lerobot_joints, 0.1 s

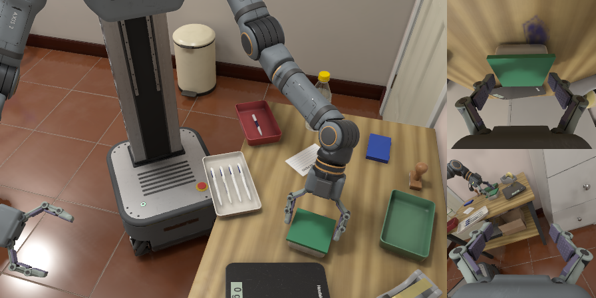R joints 14 34 56 112 -70 104, 570 -317 716, 56 78 -28, 68 -62 -40, 106. L joints 46 7 37 29 -66 -57, 693 214 662, 33 -33 -88, 71 71 0, 101. Torso joints 600. Camera 1108 -155 1435, -67 25 -70, 36 93 -1
{"right_j1.pos": 13.6, "right_j2.pos": 33.7, "right_j3.pos": 56.0, "right_j4.pos": 111.6, "right_j5.pos": -70.2, "right_j6.pos": 103.9, "right_grip.pos": 100, "left_j1.pos": 45.5, "left_j2.pos": 7.3, "left_j3.pos": 36.9, "left_j4.pos": 28.6, "left_j5.pos": -66.0, "left_j6.pos": -57.3, "left_grip.pos": 95, "t1.pos": 599.6}

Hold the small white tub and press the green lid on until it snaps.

{"right_j1.pos": 13.6, "right_j2.pos": 33.7, "right_j3.pos": 56.0, "right_j4.pos": 111.7, "right_j5.pos": -70.2, "right_j6.pos": 103.9, "right_grip.pos": 100, "left_j1.pos": 45.7, "left_j2.pos": 7.4, "left_j3.pos": 36.6, "left_j4.pos": 28.8, "left_j5.pos": -66.0, "left_j6.pos": -57.4, "left_grip.pos": 100, "t1.pos": 599.6}
